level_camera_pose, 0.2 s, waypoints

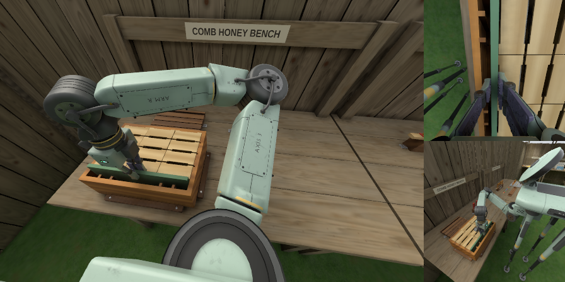R -231 385 213, 0 100 0, 15 0 99, 12. Base. Head 8 49. Camera 518, 0 75 66, 100 0 0
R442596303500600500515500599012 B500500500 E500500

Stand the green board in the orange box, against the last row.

R442596303500600500514500599000
